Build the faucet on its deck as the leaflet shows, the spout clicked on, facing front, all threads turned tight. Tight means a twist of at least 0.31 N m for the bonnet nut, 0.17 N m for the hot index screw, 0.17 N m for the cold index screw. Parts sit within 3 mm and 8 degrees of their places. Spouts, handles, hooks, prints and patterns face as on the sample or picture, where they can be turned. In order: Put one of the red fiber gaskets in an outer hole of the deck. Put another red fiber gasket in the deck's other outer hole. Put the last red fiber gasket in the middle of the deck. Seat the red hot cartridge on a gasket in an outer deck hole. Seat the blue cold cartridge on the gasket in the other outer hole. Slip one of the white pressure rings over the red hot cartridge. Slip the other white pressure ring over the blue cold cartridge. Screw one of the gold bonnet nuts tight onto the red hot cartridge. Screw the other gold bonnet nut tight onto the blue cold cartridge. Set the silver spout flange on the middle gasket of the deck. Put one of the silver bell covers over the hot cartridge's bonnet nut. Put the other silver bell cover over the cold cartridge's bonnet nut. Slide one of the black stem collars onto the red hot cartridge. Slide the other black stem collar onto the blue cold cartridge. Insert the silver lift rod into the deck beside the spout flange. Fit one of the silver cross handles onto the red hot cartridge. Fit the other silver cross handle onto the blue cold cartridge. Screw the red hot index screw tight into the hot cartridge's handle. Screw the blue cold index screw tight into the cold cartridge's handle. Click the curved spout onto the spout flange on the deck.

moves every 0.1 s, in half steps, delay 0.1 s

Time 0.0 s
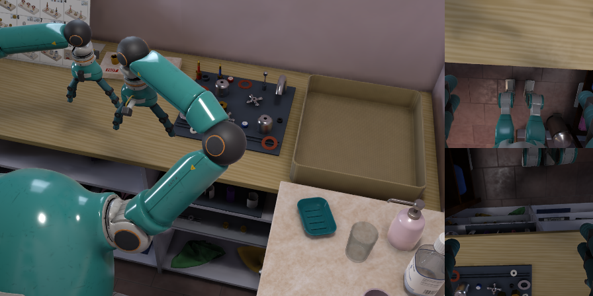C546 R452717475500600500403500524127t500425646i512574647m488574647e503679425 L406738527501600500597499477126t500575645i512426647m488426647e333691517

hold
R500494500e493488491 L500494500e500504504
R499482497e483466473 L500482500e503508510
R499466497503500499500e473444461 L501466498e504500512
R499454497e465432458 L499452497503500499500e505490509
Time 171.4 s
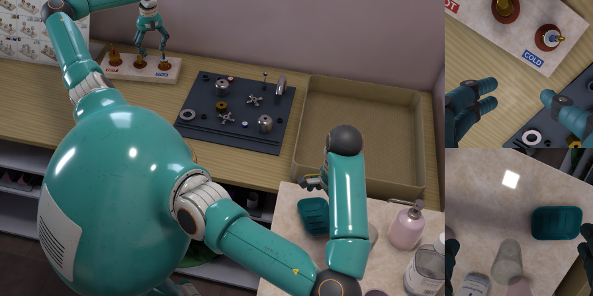C546 R564730419499600500481500598127t500425646i512574647m488574647e554701351 L446751608499600501594501535046t500532645i512469647m488469646e384696571

L603500438500522500500e562548532
L603500438500522500500
L603502438498522499500
L603506438499522497500
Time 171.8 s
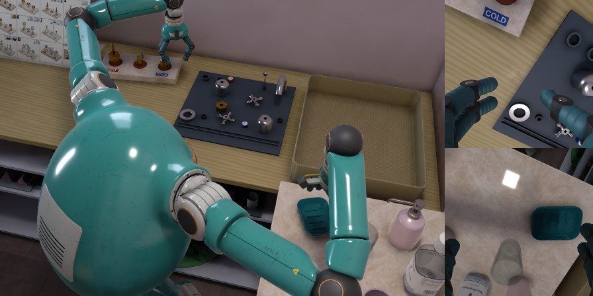C546 R564730419499600500481500598127t500425646i512574647m488574647e554702352 L469751595499600501598501519046t500532645i512469647m488469646e401706577

L600518440501522498500
L598530441500522500500
L592550445500520500500
L581568451500518500500
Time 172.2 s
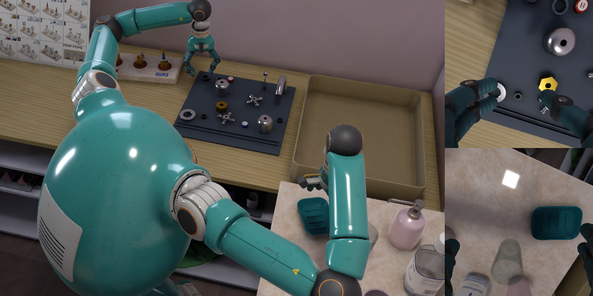C546 R564730419499600500481500598127t500425646i512574647m488574647e554702352 L490756582499600500600501503046t500532645i512469647m488469646e421715579

L557580465498518499500
L535584478499518497500
L517572490501516498500
L506552496501512498500
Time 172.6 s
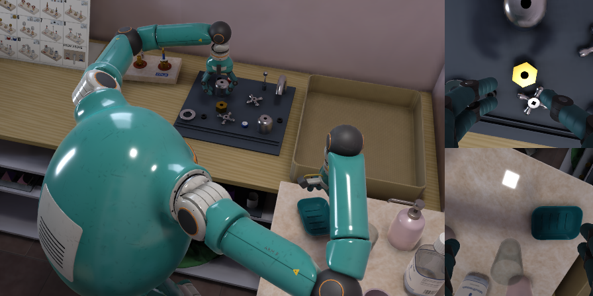C546 R564730419499600500481500598127t500425646i512574647m488574647e554702352 L502773575500600500599500489046t500532645i512469647m488469646e428724577

L500528500
L499510502500502500500
L500500500
hold
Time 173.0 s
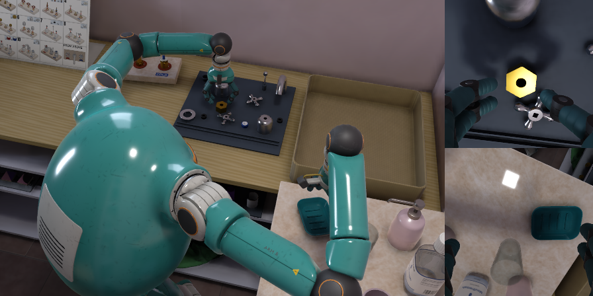C546 R564730419499600500481500598127t500425646i512574647m488574647e554702352 L502779575500600500599500485046t500532645i512469647m488469646e428726577

L500502500
L503516503
L506530507
L507536505498498499500
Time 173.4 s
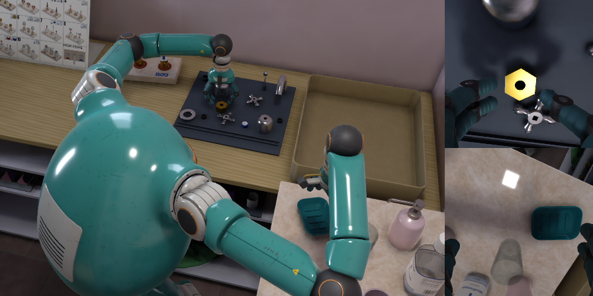C546 R564730419499600500481500598127t500425646i512574647m488574647e554702352 L503782576500600500599500485046t500532645i512469647m488469646e429727577

L504532502
L500518500
L498506499
L500500500
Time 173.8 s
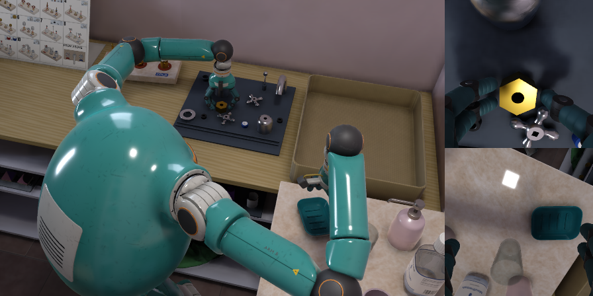C546 R564730419499600500481500598127t500425646i512574647m488574647e554702352 L503786576500600499599500486046t500532645i512469647m488469646e429729576

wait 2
L500500500
L501502503t500496500i500504500m500504500
Li500505500
Lt500495500i500505500m500504500
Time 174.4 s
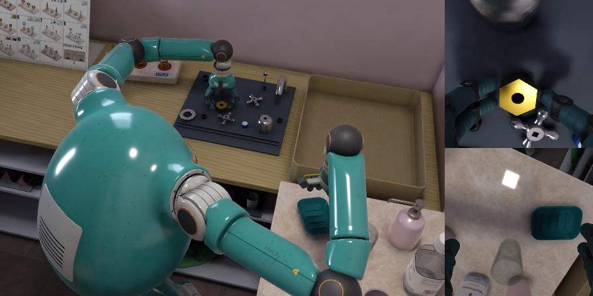C546 R564730419499600500481500598127t500425646i512574647m488574647e554702352 L503786576500600499599500486043t500530645i512471647m488470646e429729576

Lt500496500i500505500m500504500
Lt500496500i500505500m500504500
Lt500499500i500505500m500504500
Lt500497499i500502499m500502499
Lt500489497i500507498m500507498
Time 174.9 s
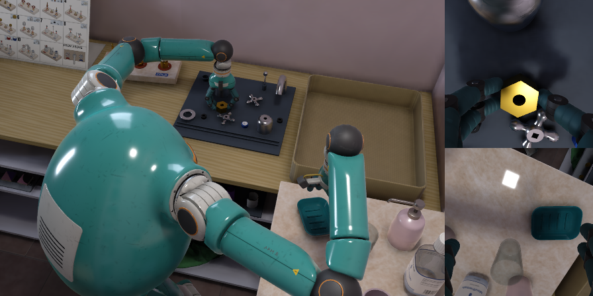C546 R564730419499600500481500598127t500425646i512574647m488574647e554702352 L503786576500600499599500486035t500527645i512475647m488475646e429729576

Lt500481494i500512496m500511497
Lt500480493i500514495m500513496
Lt500481493i500516495m500515496
hold
hold
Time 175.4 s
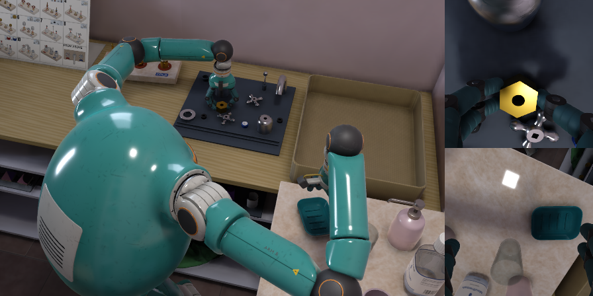C546 R564730419499600500481500598127t500425646i512574647m488574647e554702352 L503786576500600500599500486032t500524645i512476646m488475646e429729576

L498474499
L497448501500496500500
L493430506500476500500
L488424513500452500500
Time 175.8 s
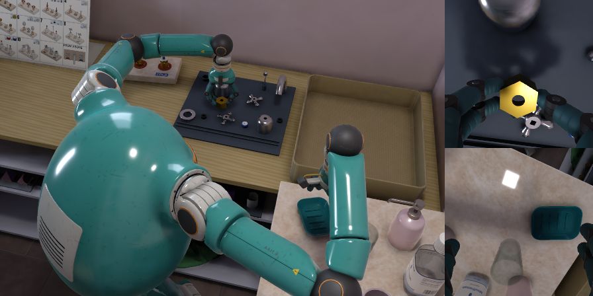C546 R564730419499600500481500598127t500425646i512574647m488574647e554702352 L502777577500600500600500493032t500524645i512476646m488475646e428725577

L480422522500438500500
L469424528499430502500
L461430538499422502500e469456507
L453438546499416502500e458446507
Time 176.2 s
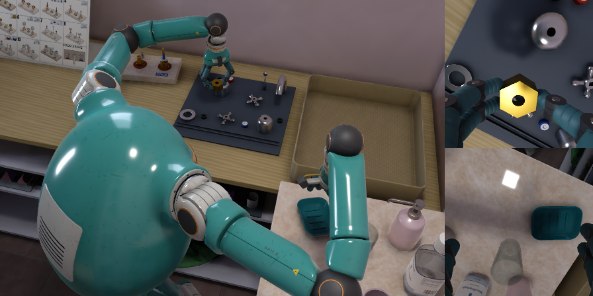C546 R564730419499600500481500598127t500425646i512574647m488574647e554702352 L496761583500600500590500544032t500524645i512476646m488475646e423717579

L448448552500412500500e453452504
L442460556499408502500
L439466559499404502500
L438474561499402502500
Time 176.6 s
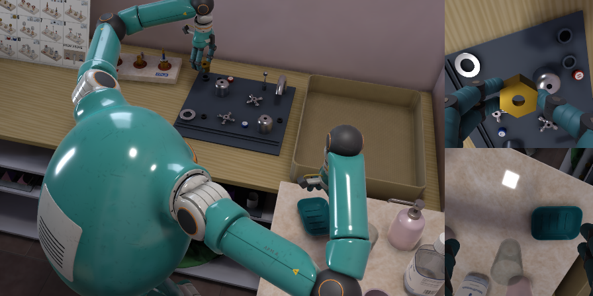C546 R564730419499600500481500598127t500425646i512574647m488574647e554702351 L484751595500600500542500591032t500524645i512476646m488475646e413709579

L437482563500402500500
L436486562500402500500
L435490564500402500500
L435494564499402502500
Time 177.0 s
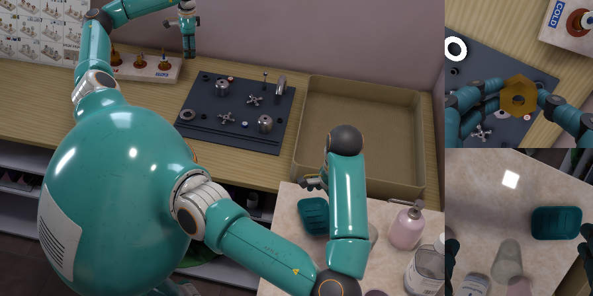C546 R564730419499600500481500598127t500425646i512574647m488574647e554702351 L470748608500600500469500595032t500524645i512476646m488475646e404705578

L435496564499404502500
L436498562502406501500
L438502561502410501500
L442506556500414500500
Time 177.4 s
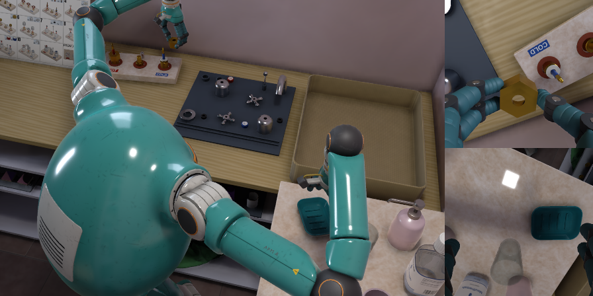C546 R563730419499600500481500598127t500425646i512574647m488574647e554702351 L456747622500600500415500552032t500524645i512476646m488475646e399702577

L452516548500420500500
L463524539501426503500
L475532524501434503500
L489532511500444500500
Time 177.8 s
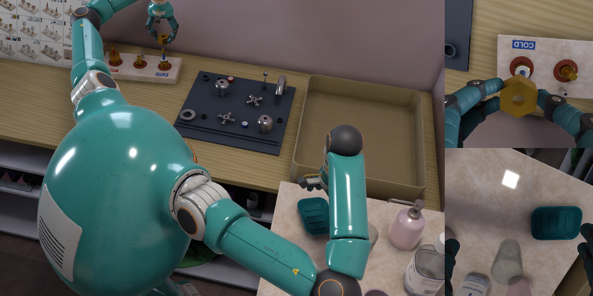C546 R564730419499600500481500598127t500425646i512574647m488574647e554702351 L447752631500600500400500498032t500524645i512476646m488475646e397703576

L497520503500466500500
L500506500500488500500
hold
hold
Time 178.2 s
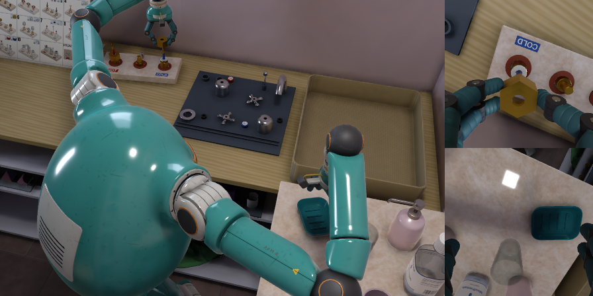C546 R564730419499600500481500598127t500425646i512574647m488574647e554701351 L447755631500600500401500483032t500524645i512476646m488475646e397704576

L501512498
L500526496
L500532496
L500532500
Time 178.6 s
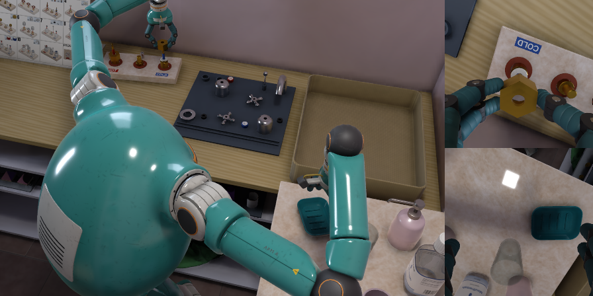C546 R564730419499600500481500598127t500425646i512574647m488574647e554701351 L447759630500600500401500483032t500524645i512476646m488475646e396706576

L500530500
L500524500
L500512500
L500504500
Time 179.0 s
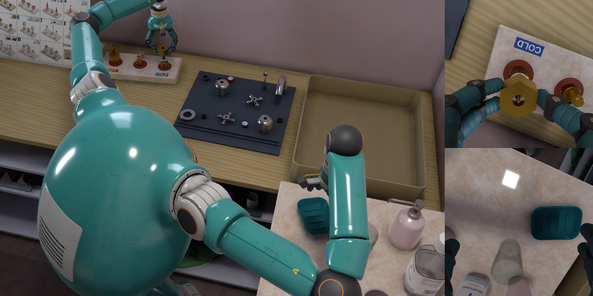C546 R564730419499600500481500598127t500425646i512574647m488574647e554701351 L447764630500600500401500483032t500524645i512476646m488475646e396707576

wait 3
L499500502
L499502502
L500506500
L500510500
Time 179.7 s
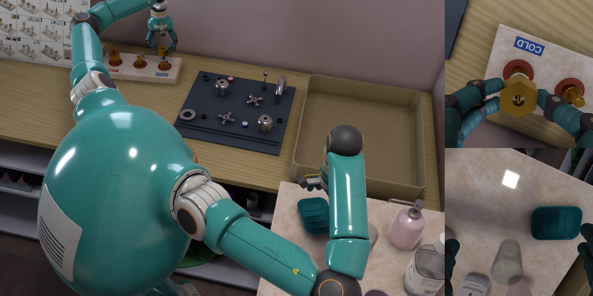C546 R564730419499600500481500598127t500425646i512574647m488574647e554701351 L447765631500600500401500483032t500524645i512476646m488475646e396708576

L500510500
L500510500
L500510500
L500510500
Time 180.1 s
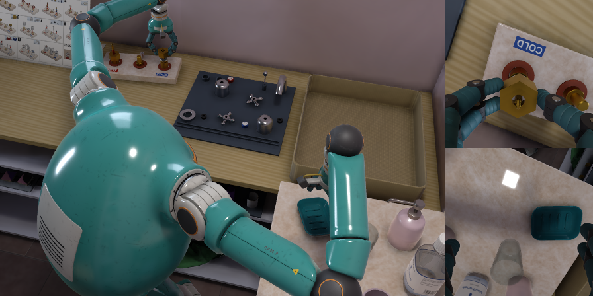C546 R564730419499600500481500598127t500425646i512574647m488574647e554701351 L447767631500600500401500483032t500524645i512476646m488475646e396709576

L500510500
L500510500
L500510500
L500510500
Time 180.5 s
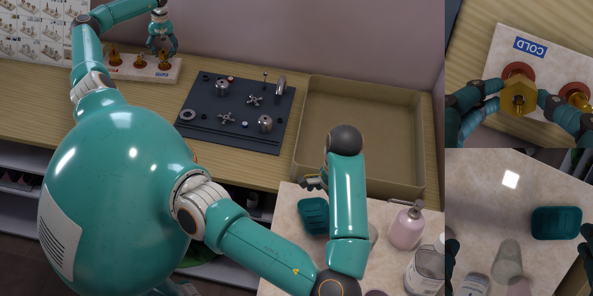C546 R564730419499600500481500598127t500425646i512574647m488574647e554701351 L447769631500600500401500483032t500524645i512476646m488475646e396709576

L500510500
L500510500
L498510499
L498510499
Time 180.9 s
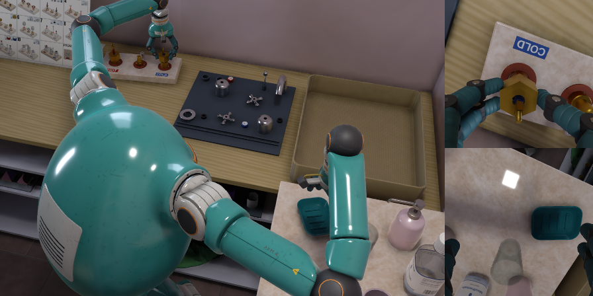C546 R564730419499600500481500598127t500425646i512574647m488574647e554701351 L447772631500600500401500483032t500524645i512476646m488475646e396710576

L500510500
L502510501
L500510500
L500510500
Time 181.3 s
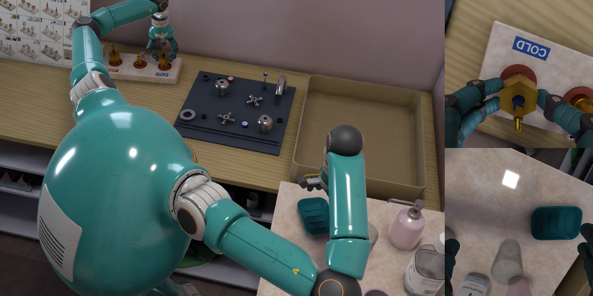C546 R564730419499600500481500598127t500425646i512574647m488574647e554701351 L447774631500600500401500483032t500524645i512476646m488475646e396711576

L500510500
L500512500
L500500500500500500500
hold
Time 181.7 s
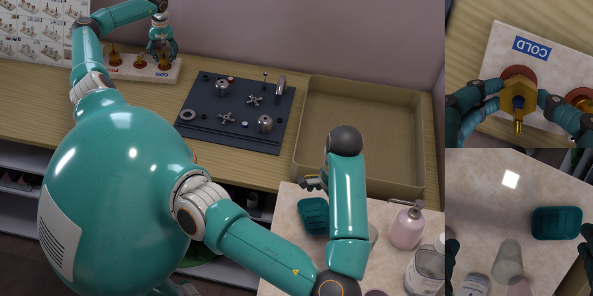C546 R564730419499600500481500598127t500425646i512574647m488574647e554701351 L447774631500600501401500483032t500524645i512476646m488475646e396711576

hold
hold
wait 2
L500502500500532500500
L500502500500568500500
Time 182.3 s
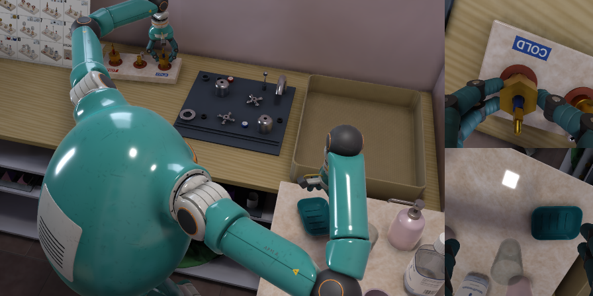C546 R564730419499600500481500598127t500425646i512574647m488574647e554701351 L447774631500600501401500483032t500524645i512476646m488475646e396711576

L500502500500592500500
L502502501500604500500
L502502501500612500500
L502502501500614500500
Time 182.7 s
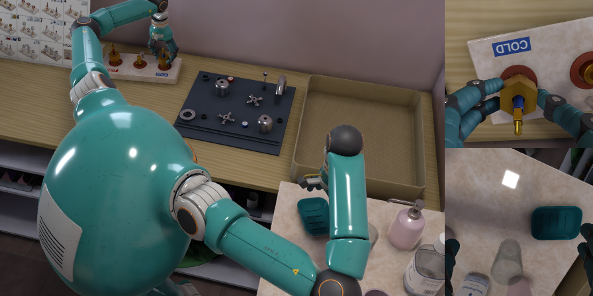C546 R563730419499600500481500598127t500425646i512574647m488574647e554701352 L447774631500600500416500553032t500524645i512476646m488476646e396711576

L502502501500614500500
L502502501501614498500
L503502499501612498500
L504502500500612500500
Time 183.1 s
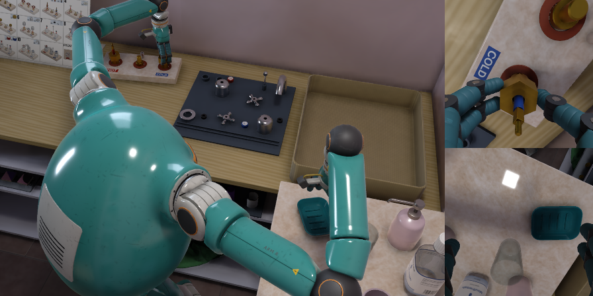C546 R563730419499600500481500598127t500425646i512574647m488574647e554701352 L447774631500600500484500599032t500524645i512476646m488475646e396712576

L504502500500614500500
L503502497501614498500
L503502497501614498500
L503502497500614500500
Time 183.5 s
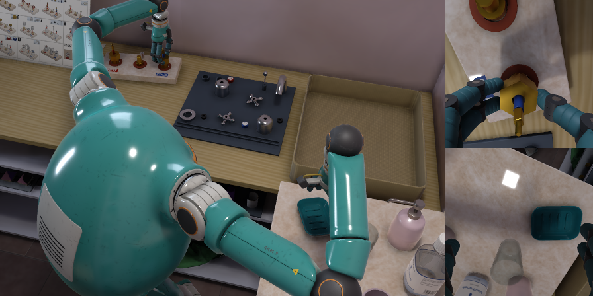C546 R563730419499600500481500598127t500425646i512574647m488574647e554701352 L447774631500600500563500578032t500525645i512476646m488476646e397712576

L503502497500614500500
L503502497501614498500
L503502497501614498500
L502502494501614498500
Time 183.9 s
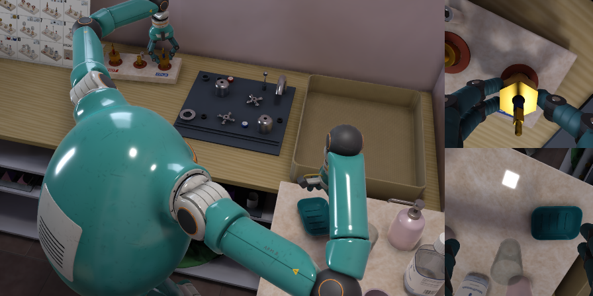C546 R563730419499600500481500598127t500425646i512574647m488574647e554701351 L447774631500600500600500504032t500524645i512476646m488475646e397712576

L502502494500612500500
L502502496500612500500
L500502496501614498500
L500502496501614498500
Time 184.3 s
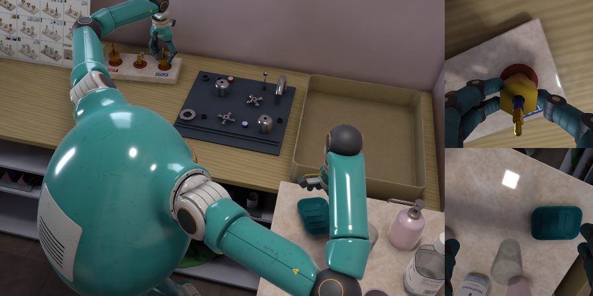C546 R564730419499600500481500598127t500425646i512574647m488574647e554701351 L447774631500600500570500428032t500524645i512476646m488475646e396712576

L500502496500614500500
L500502496500612500500
L499502497500600500500
L499502497500580500500
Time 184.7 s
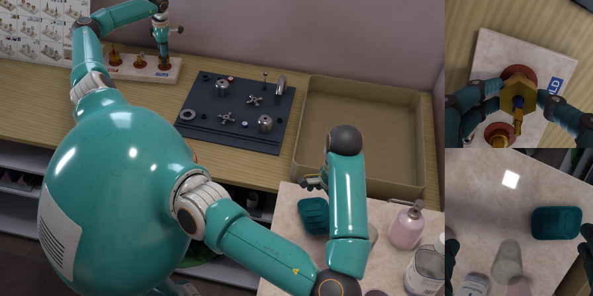C546 R564730419499600500481500598127t500425646i512574647m488574647e554701351 L447774631500600501494501400032t500524645i512476646m488475646e396712576

L499502497500546500500
L499502497498518499500
hold
hold
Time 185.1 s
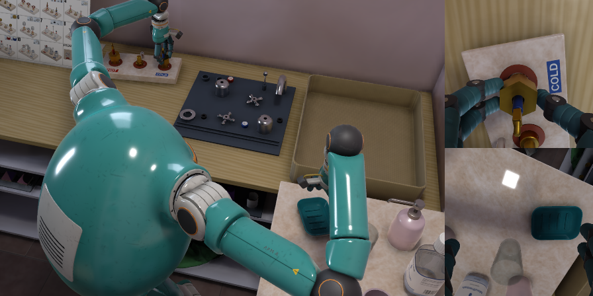C546 R564730419499600500481500598127t500425646i512574647m488574647e554701351 L447774631501600500465501406032t500524645i512476646m488475646e396712576

L499502497499498502500
L500500500500500500500
hold
hold
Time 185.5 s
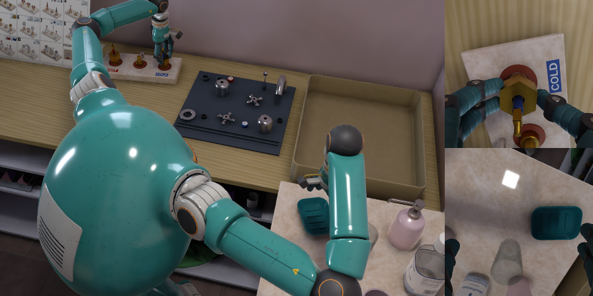C546 R564730419499600500481500598127t500425646i512574647m488574647e554701352 L447774631501600500464501407032t500524645i512476646m488475646e396712576

hold
L499500497500498500500t500485495i500514496m500513496
L499502497499496502500t500494499i500506499m500506499
L499502497499494502500t500501500i500499500m500499500
L499502497500490500500t500502500i500498500m500498500
